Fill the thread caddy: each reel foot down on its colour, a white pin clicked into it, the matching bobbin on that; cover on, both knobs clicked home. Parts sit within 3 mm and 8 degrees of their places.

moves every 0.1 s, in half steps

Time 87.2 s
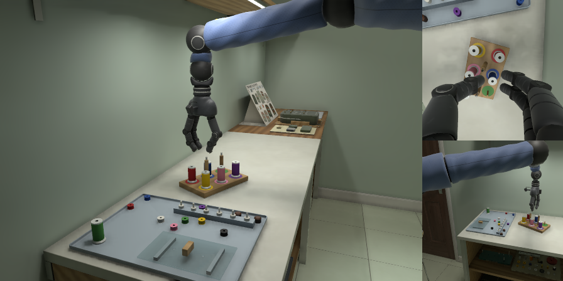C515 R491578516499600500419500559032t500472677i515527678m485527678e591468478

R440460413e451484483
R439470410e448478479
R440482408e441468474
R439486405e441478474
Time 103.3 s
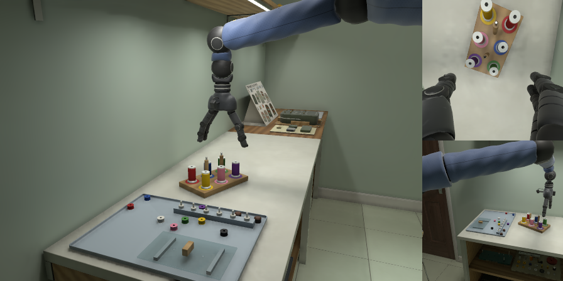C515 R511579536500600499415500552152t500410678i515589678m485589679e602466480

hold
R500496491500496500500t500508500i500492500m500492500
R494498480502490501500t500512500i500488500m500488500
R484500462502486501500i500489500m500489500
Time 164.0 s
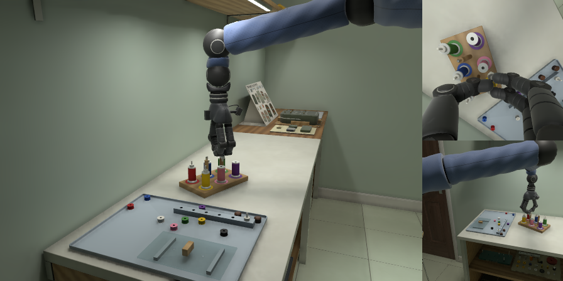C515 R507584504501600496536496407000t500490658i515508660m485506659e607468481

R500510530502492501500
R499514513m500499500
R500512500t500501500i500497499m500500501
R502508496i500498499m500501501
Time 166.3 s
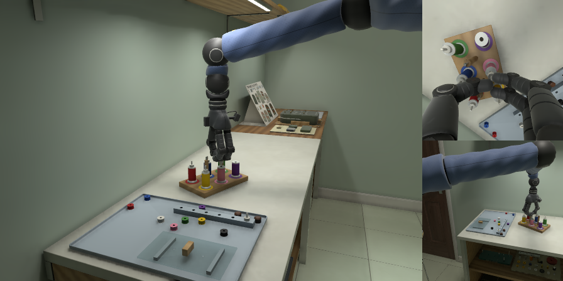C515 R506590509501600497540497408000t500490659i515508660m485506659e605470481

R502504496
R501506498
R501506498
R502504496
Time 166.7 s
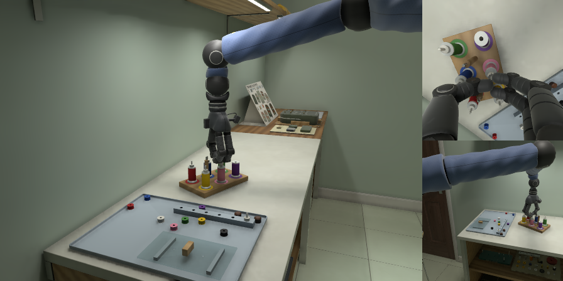C515 R506591509501600497540497408000t500490658i515508660m485506659e605471481

Ri500497499
hold
Rt500502500m500499500
Rm500499499
R503500499t500503499i500496498
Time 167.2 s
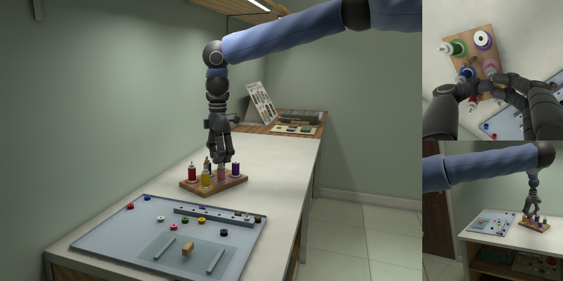C515 R506592509501600498540498408000t500490658i515508660m485506659e605471481

Rt500502499m500499499
R504500502
R504502502e492500499
hold
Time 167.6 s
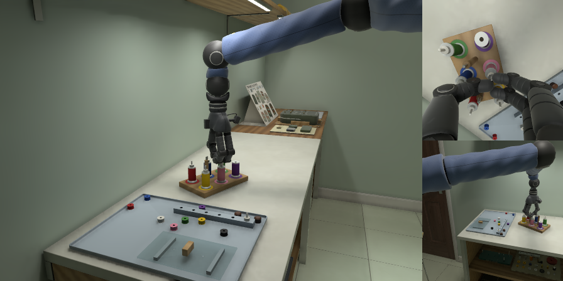C515 R506592509501600498540497408000t500490658i515508659m485506659e605471481

R503504499
R503506499
R503506499
R503508499
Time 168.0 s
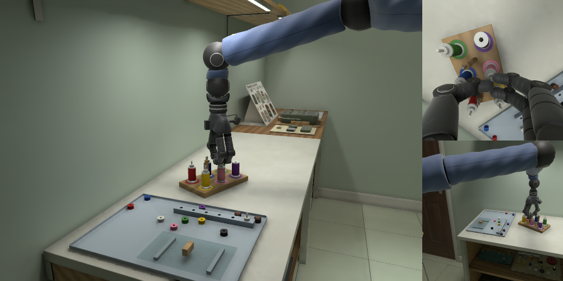C515 R506593509501600497540497408000t500491657i515508659m485506659e605471481

R501510498
R501510498
R501510498
R503510499
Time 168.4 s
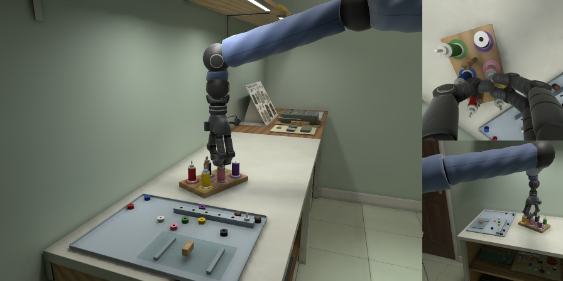C515 R506594510501600498540498408000t500491657i515508659m485506659e604471481

hold
hold
hold
R502502496
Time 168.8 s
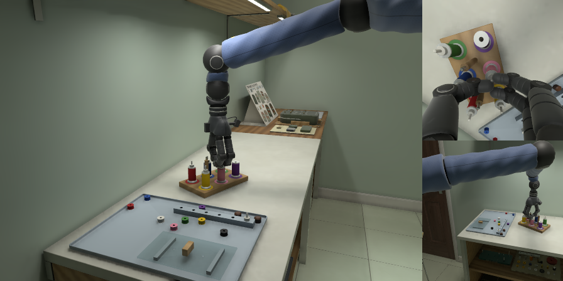C515 R506595510501600498540498408000t500491657i515508659m485506659e604472481

R502500496
R502496496
Rt500501500i500498499
R502496496t500500499i500500499
Rt500499500i500501500m500501500
Rt500497500i500503500m500503500
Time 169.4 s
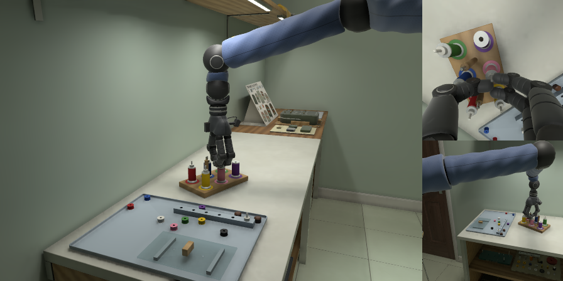C515 R506595510501600498540497408000t500490657i515509659m485506659e604472481

Rt500496500i500504500m500505500
Rt500493501i500507500m500509501
Rm500508501
Rt500495501i500504501m500506501
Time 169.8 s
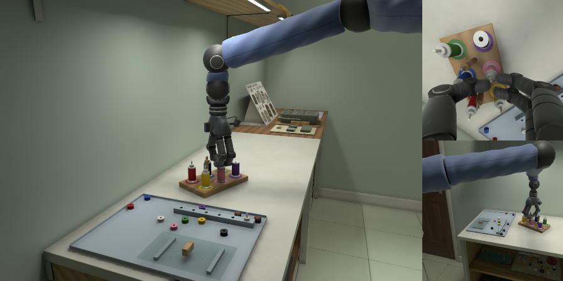C515 R506595510501600497540497408005t500485657i515514659m485512659e604472481

Rt500496501i500502501
Rm500502500
Rt500497501m500501500
hold
Rt500498502
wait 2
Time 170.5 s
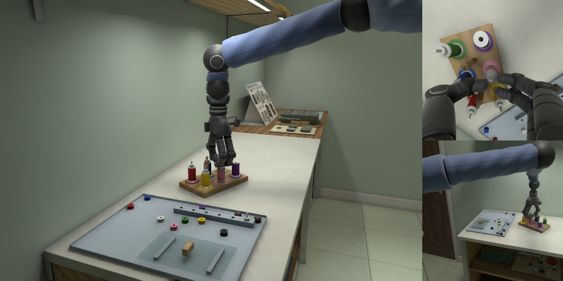C515 R506594509501600498540498408013t500481658i515516660m485517660e604472481

R501484498
R502472496
R503466488t500501500
R506468476
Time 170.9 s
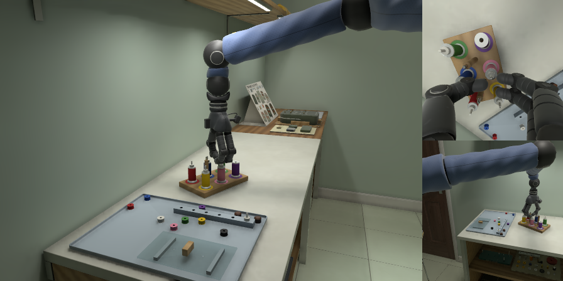C515 R506591509500600498540498408014t500480659i515516660m485517660e606470481

R511474455
R516482433
R521488413e521498503
R524490397498502499500e525498502
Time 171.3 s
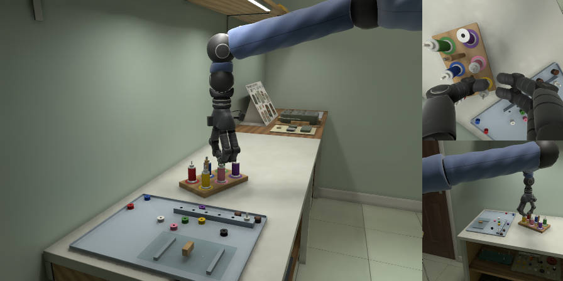C515 R509587497500600498540498408013t500481659i515516660m485517660e612469482

R526494387e527502503
R528500386498502499500e523508503
R526502385e514506502
R527508383498502499500e510508502
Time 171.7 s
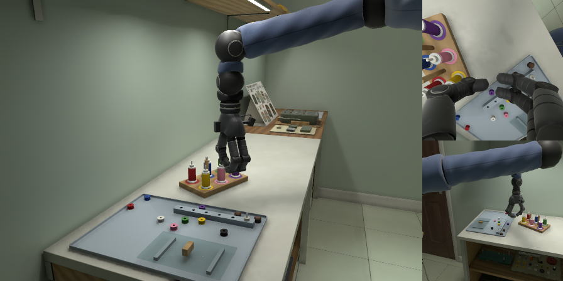C515 R514587473500600498539498408013t500481659i515516660m485517660e617469482

R527512383e504508502
R525514389
R521516402
R519518417498502499500
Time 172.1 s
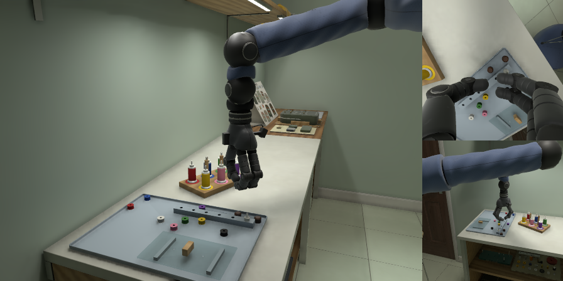C515 R519590451501600498538498407013t500481659i515516660m485517660e616471483

R516522439
R509522460
R504518480
R501514492
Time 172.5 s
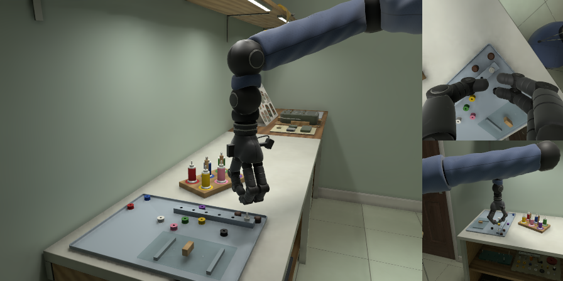C515 R521595442501600498537498407013t500481659i515516660m485517660e614473483

R502508496
R501504498
hold
hold
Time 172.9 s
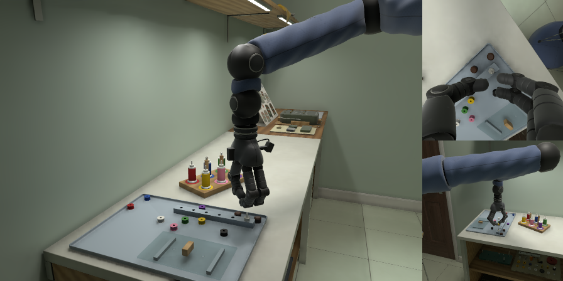C515 R521597442501600498537497407013t500481659i515516660m485517660e613473483

hold
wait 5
R502508496
R501522498e497506501
R501534498e493510501
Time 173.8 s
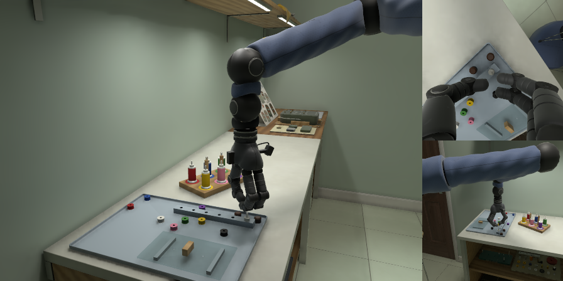C515 R521599442501600498537497407013t500481659i515516660m485517660e613474483

R501536498e495514502
R502530496e493514501
R503522497
R502514496
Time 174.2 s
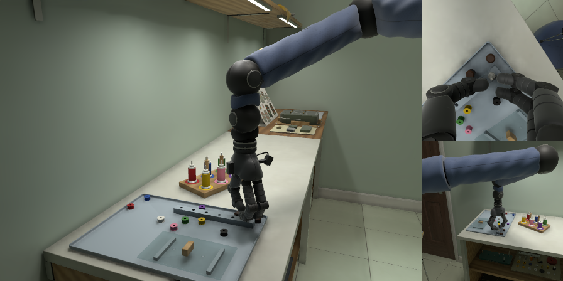C515 R521607442501600498537497407013t500481659i515516660m485517660e610476483

R502510496
hold
hold
Rt500505499i500496500m500496500
Rt500506499i500495500
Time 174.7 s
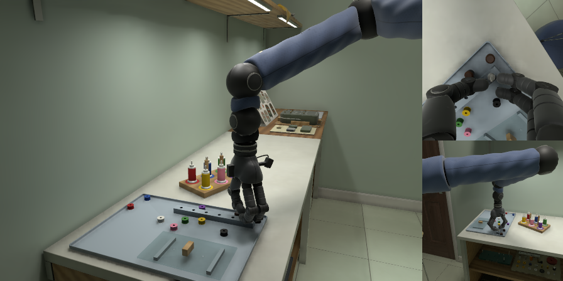C515 R521608442501600498537497407013t500481659i515516660m485517660e610477483

Ri500495500m500495500
Rt500504500i500495500m500495500
Rt500503500i500495500m500495500
Rt500503500i500495500m500495500
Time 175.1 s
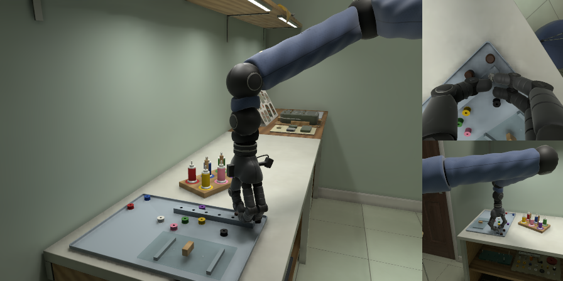C515 R521608442501600498537497407000t500488659i515510660m485510660e610477483

Rt500504500
Rt500500499i500499499m500500499
Rt500502498i500498498m500500499
Rm500500499
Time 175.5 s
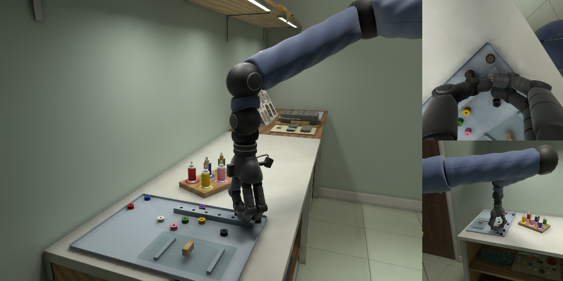C515 R521608442501600498537498407000t500489659i515509660m485508659e610477483

Rt500504498i500497499m500498500
R501496498
R501488498
R501480498i500496498
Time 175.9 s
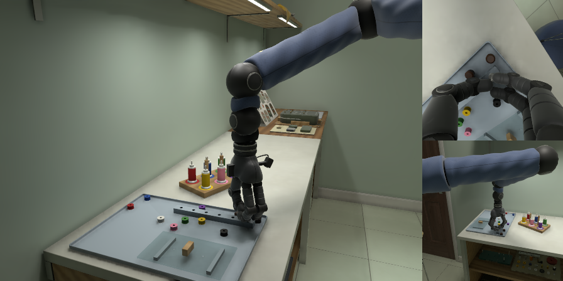C515 R521608442501600498537498407000t500489659i515509660m485506659e610477483

R501472498
R501470498
R501468507
R502468521
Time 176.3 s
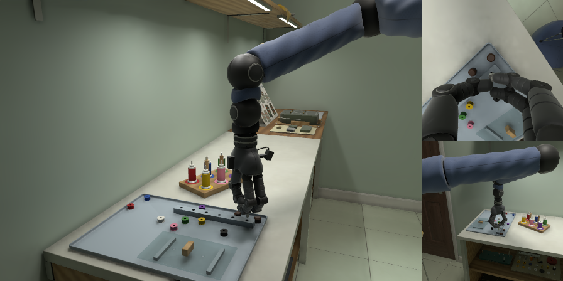C515 R521602443501600498537498407000t500489659i515509660m485506659e613475483

R500466544500502500500
R500464565e532490501
R499464587e532490501
R498464600e526496500
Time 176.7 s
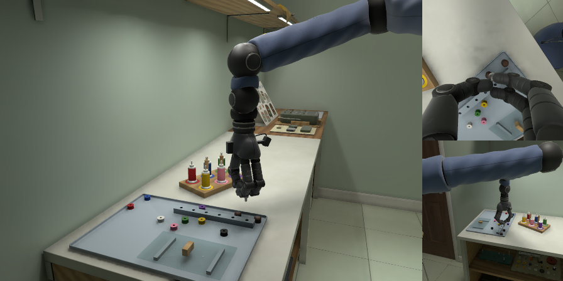C515 R521596454500600497536497407000t500489659i515509660m485506659e619473483

R496464608e522498501
R499468611501502498500e515496500
R499470611e509494500
R498472608e504494500
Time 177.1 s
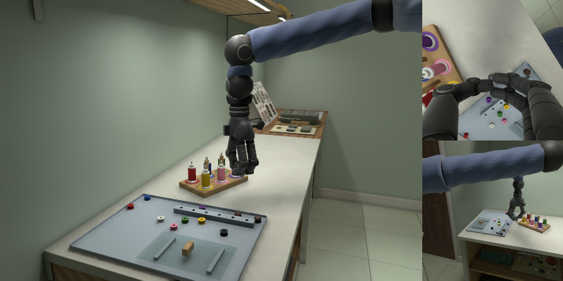C515 R521589479501600496536496407000t500490658i515508660m485506659e623472483

R497472612e494496499
R498478613i500496498e487494499
R498482608503502499500e477496498
R499484607e470494498
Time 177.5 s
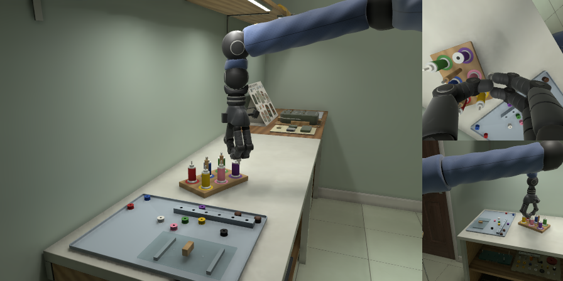C515 R520585503501600496535496406000t500490658i515508660m485506659e622471483

R499488591
R500494574504502500500
R499504552
R498510534
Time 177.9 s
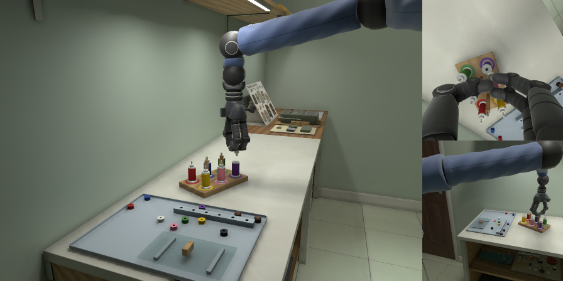C515 R520584520501600496534496406000t500490658i515508660m485506659e617470483

R500512515
R501512503
R502508496
R502504496
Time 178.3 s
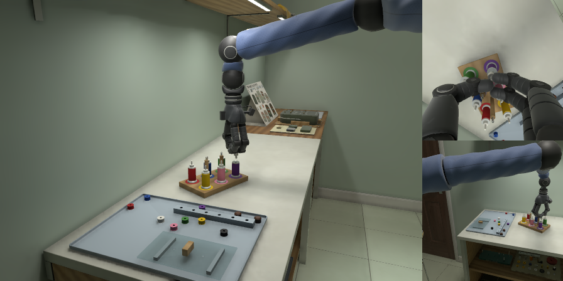C515 R520587523501600497534497406000t500490658i515508660m485506659e615471483

hold
hold
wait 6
R500496496
R501500494
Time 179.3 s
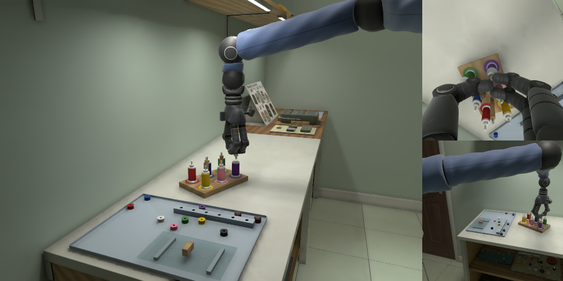C515 R520588522501600497534497406000t500490658i515508660m485506659e616471483

R500502491
R500502491
R501502494
R502504495
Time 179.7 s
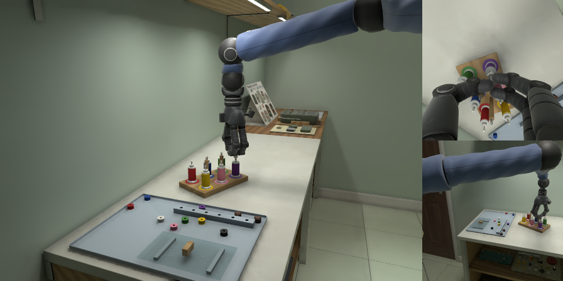C515 R520589521501600498534497406000t500490658i515508660m485506659e615472483

R502506496
R502506496
R502504496
R502504496
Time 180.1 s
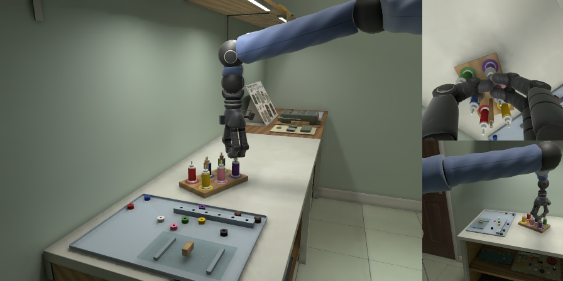C515 R520591521501600497534497406000t500490658i515508660m485506659e615473483

R501504498
hold
hold
hold
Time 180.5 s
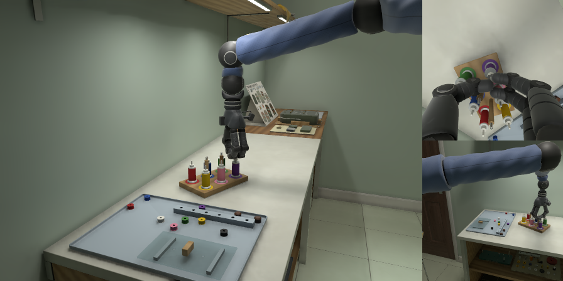C515 R520592521501600498534497406000t500490658i515508660m485506659e615473483

hold
R503500499
R504502502
R503502503
R502502501
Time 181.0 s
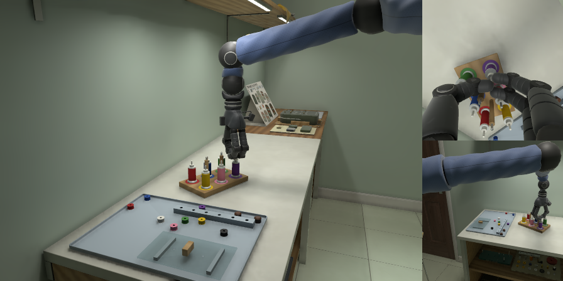C515 R520592522501600498534497406000t500490657i515508659m485506659e615473483

R501504498
R501504498
R503508499
R503508499
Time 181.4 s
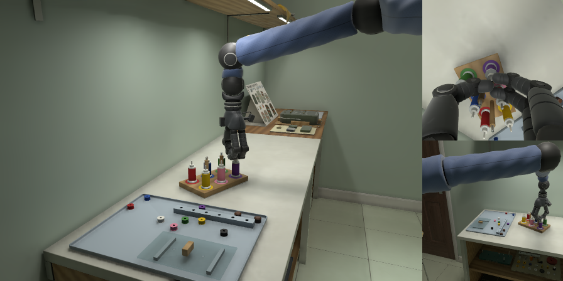C515 R520593522501600498534497406000t500491657i515508659m485506659e614474483

R501508498
R502508496
R502510496
Rt500501501i500496499m500499500
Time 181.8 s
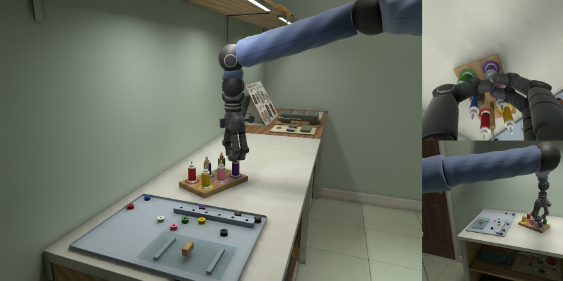C515 R520594522501600498534497406000t500491657i515508659m485506659e614474483

R501508498
R501506498499500502500
R502502496
hold
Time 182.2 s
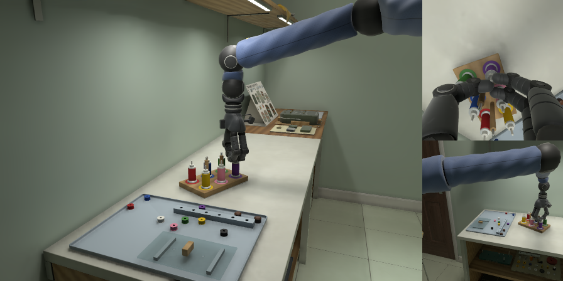C515 R520595522501600497534497406000t500491657i515508659m485505659e614474483

R502500496
R502498496
R502496496t500501500i500498499
Rt500500499i500499500
Rt500499500i500501500m500501500
Rt500497500i500503500m500503500
Rt500496500i500504500m500505500
Rt500492501i500508500m500510500
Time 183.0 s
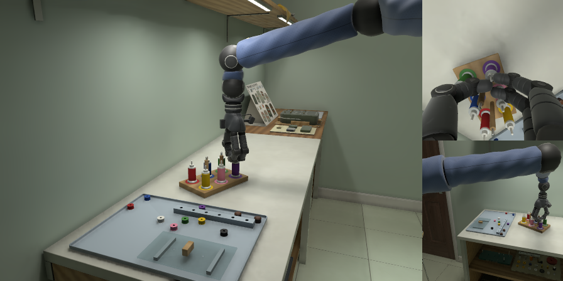C515 R520595522500600497534497406000t500488657i515510659m485508659e615474483

Rt500491502i500508501m500509501
Rt500491502i500507501
Ri500503501
Rt500494501
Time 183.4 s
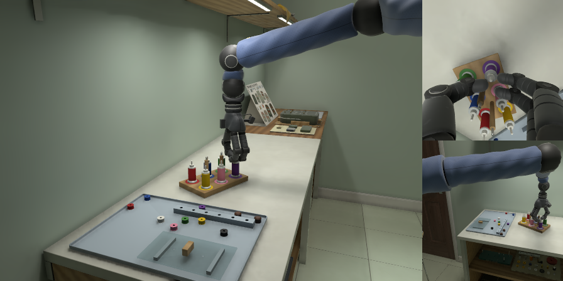C515 R520595522500600497534497406015t500479659i515518660m485516660e615474483

Rt500500501i500499500
Rt500503500
Rt500504500
hold
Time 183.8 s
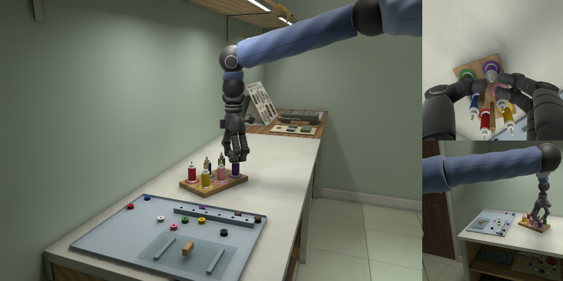C515 R520595522500600497534497406014t500480659i515517660m485516660e615474483

hold
R502484496t500501500e490490498
R502472496e490488498
R501456498
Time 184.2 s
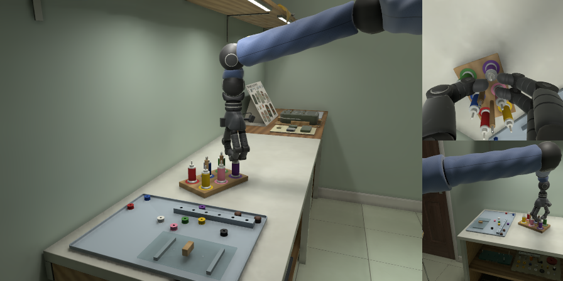C515 R520592522500600497534497406013t500481659i515517660m485516660e615472483

R503448499
R501442498
R501446498
R501458498
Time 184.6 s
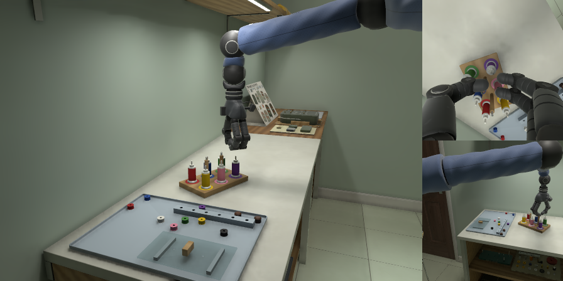C515 R520583522500600497534497406013t500481659i515517660m485516660e617470482

R501470498
R502484496
hold
R502496496
hold
